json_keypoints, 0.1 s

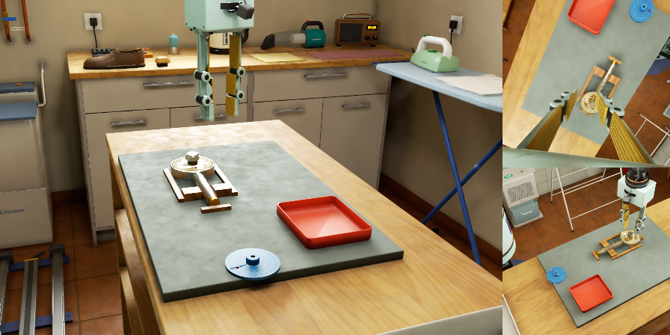R 573 -544 187, 0 0 -100, -32 95 0, 50. Camera -480 -229 483, 87 -32 -37, -34 -94 2
{"arm": {"points": [573.6, -543.5, 306.6, 584.5, -577.2, 186.7, 561.8, -510.8, 186.5]}}

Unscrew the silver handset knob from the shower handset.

{"arm": {"points": [591.6, -523.4, 299.6, 592.1, -558.1, 179.5, 591.7, -488.0, 179.7]}}
